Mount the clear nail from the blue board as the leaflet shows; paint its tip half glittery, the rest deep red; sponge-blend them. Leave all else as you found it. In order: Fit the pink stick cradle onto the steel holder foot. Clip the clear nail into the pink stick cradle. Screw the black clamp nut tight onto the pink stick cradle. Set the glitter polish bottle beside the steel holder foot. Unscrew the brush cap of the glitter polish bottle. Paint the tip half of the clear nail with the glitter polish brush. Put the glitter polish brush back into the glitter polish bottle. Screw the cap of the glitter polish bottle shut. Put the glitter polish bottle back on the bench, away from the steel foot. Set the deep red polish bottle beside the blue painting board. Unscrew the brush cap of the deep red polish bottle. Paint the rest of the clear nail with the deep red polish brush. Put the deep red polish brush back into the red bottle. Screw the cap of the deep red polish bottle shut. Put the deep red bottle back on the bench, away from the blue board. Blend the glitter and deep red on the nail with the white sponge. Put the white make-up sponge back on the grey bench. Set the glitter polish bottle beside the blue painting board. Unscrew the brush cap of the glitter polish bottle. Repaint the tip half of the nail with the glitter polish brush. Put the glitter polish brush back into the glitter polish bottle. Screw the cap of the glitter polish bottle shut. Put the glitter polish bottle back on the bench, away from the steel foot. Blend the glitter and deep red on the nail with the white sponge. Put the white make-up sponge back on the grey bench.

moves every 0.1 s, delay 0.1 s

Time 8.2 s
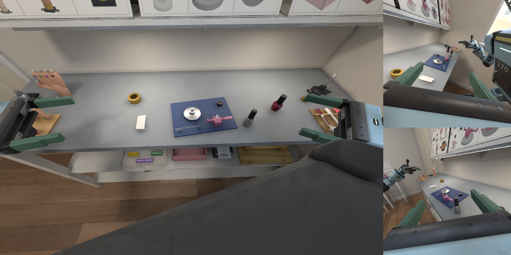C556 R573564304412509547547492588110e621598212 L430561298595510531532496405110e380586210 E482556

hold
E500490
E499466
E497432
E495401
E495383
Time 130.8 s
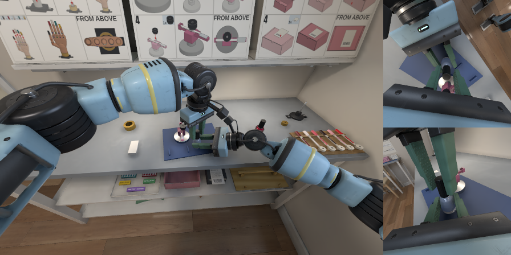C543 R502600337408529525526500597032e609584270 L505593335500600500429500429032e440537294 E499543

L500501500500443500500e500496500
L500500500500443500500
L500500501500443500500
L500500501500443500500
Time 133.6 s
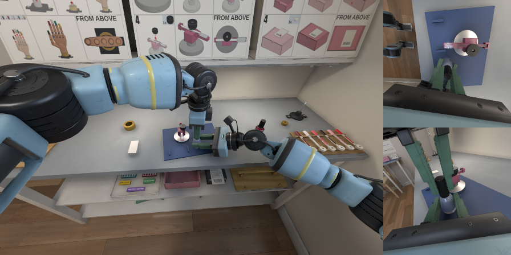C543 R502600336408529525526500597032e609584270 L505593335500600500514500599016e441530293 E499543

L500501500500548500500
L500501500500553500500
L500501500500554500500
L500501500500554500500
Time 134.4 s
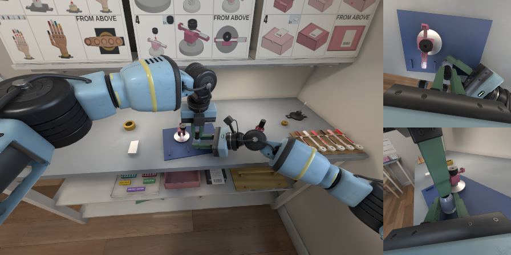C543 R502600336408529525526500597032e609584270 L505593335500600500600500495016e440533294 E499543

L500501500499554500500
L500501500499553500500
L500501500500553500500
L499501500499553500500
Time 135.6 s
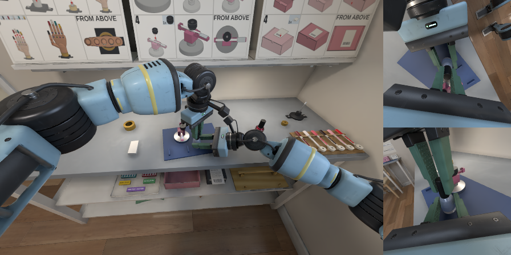C543 R502600336408529525526500597032e609584270 L505593335500600500431500428016e440538294 E499543

L499501500500553501500
L499501500499553501500e502499500
L499501500499548501500
L499501500500539501500
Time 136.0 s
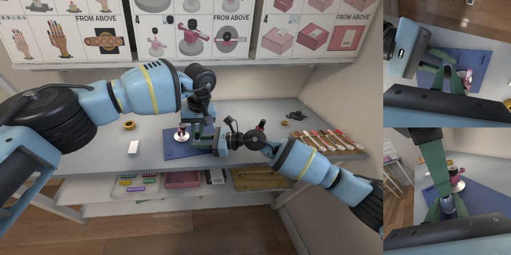C543 R502600336408529525526500597032e609584270 L505593335500600500400500506016e440538294 E499543

L499501500500527501500
hold
hold
hold
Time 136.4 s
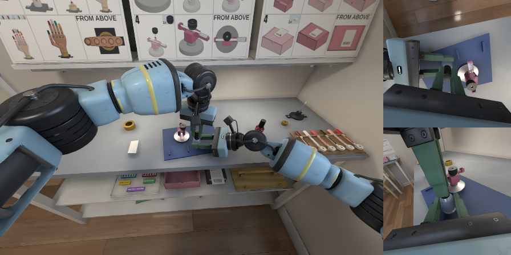C543 R502600336408529526527500596032e610583270 L505593335500600500406500535016e440538294 E499543

L500500501500500500500
hold
hold
hold
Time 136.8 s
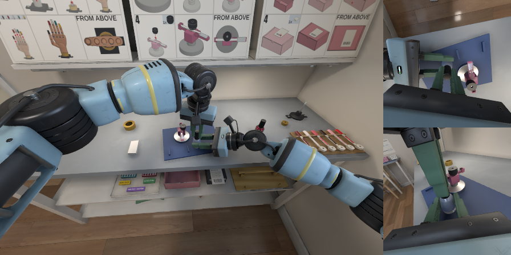C543 R502600336408529526527500596032e610584270 L505593335500600500406500535016e440538294 E499543

L500500500500501500522
hold
hold
L500501501
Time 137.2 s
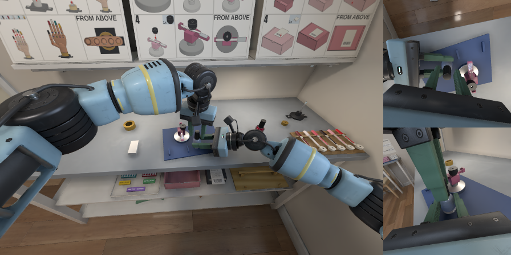C543 R502600336408529525526500597032e609584270 L505593335500600500406500535038e440538294 E499543

L500499501
L500495500500501500500
L498489500500502500500
L495480500
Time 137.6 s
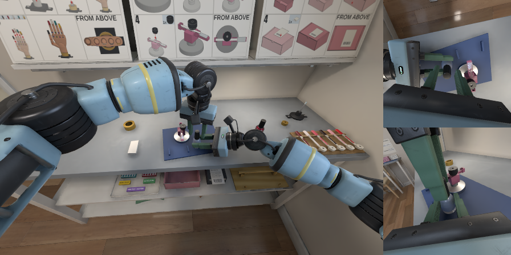C543 R502600336408529525526500597032e609584270 L505591335500600500407500536038e440538294 E499543

R503505498499499497500 L490474499
R509502497498500493500 L479474499
R519497495496500486500 L474478499
R532489493494500478500 L478484499
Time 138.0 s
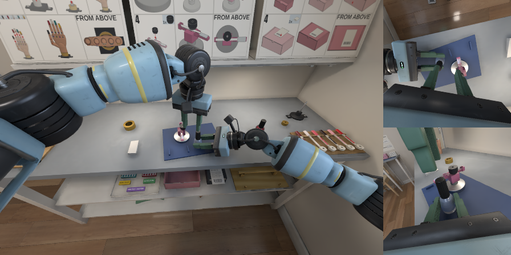C543 R504600335410535524526500597032e611582271 L499581334500600500407500537038e435533293 E499543

R541485495494506478500 L487491499
R546490500496518487500 L494497499
R546495503498528496500e530487473
R545499504499531500500e525506468
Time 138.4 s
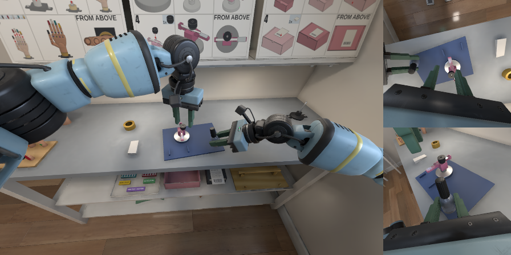C543 R522596334426558535542500591032e622565269 L494578334500600500407500537038e429530293 E499543

R542501505501531502500e518515469 L501500500
R532506506507521509500
R521509505516509517500
R512513501516502516500
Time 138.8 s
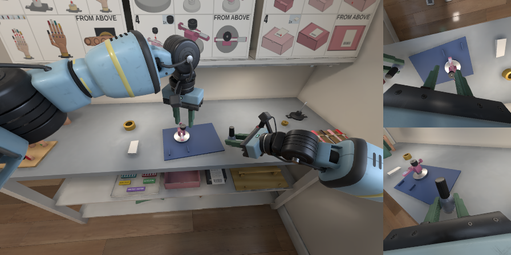C543 R538597336439548563572500570032e631569256 L494578334500600500407500537038e429530293 E499543

R507513499510500510500
R503510500505500504500
R500507500
Re498508497
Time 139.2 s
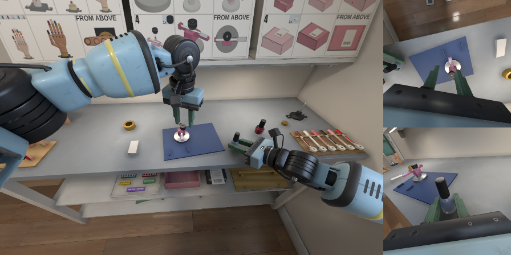C543 R540602336434531568572500569032e632576246 L494578334500600500407500537038e429530293 E499543

R500503500
hold
hold
hold
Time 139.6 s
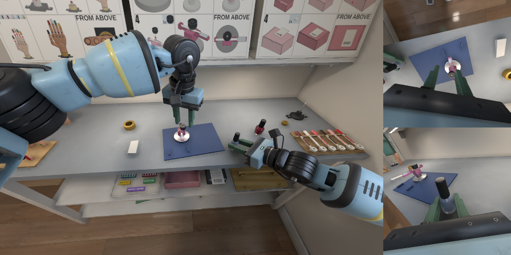C543 R540602336434531569572500569032e632578245 L494577334500600500407500537038e429530293 E499543

hold
hold
hold
hold
